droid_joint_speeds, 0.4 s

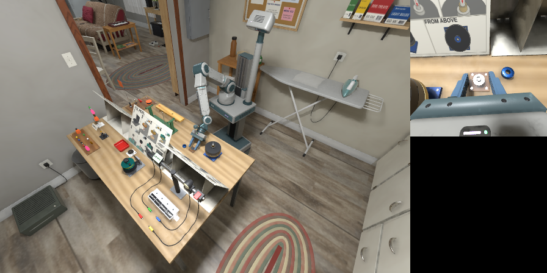R joints 0 48 35 114 40 -38 133, 633 259 849, 74 20 -64, 26 -97 -1, 44. Torso joints 483. Base. Camera 1063 966 1811, -42 -55 -72, -79 62 -1

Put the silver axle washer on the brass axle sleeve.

[0.00, 0.04, 0.00, -0.02, -0.03, -0.01, 0.01, 0.60, 0.000, 0.000, 0.000, 0.000]
